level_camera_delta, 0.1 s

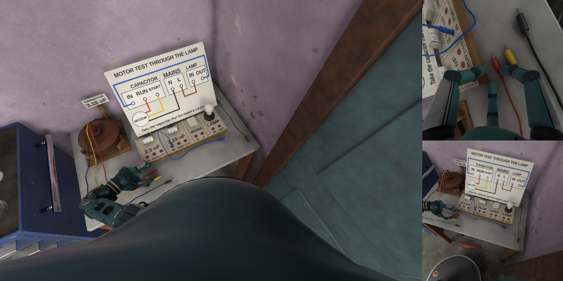R -275 795 293, 38 75 54, -43 66 -62, 31, tips 0 -24 153, 21 12 152, -20 12 153. Camera 818, 0 87 49, 100 0 0

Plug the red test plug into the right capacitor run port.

R505503501500500500501t500499500i500500500m500500500
